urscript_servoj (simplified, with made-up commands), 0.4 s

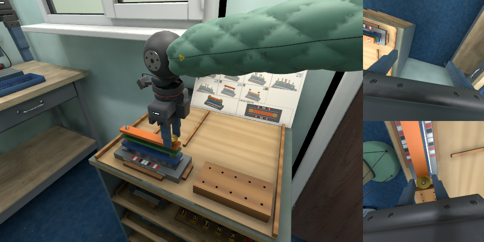R joints 119 30 -108 115 -68 78 -7, 640 -3 127, 0 0 -100, 100 -7 0, 38. L joints -8 128 26 114 130 -87 34, 589 404 324, 0 0 -100, 0 100 0, 110. Torso joints 473. Base. Camera 309 -170 431, 76 32 -56, 37 -93 -3
right: servoj([2.0848, 0.5173, -1.8847, 2.0012, -1.1872, 1.3538, -0.1275])
right: rq_move(168)
left: servoj([-0.1389, 2.2290, 0.4491, 1.9893, 2.2635, -1.5167, 0.6010])
left: rq_move(0)
set_torso([0.473])
set_base([0.000, 0.000, 0.0000])

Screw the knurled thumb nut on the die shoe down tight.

right: servoj([2.0037, 0.5382, -1.7921, 2.0006, -1.2326, 1.4212, -0.9573])
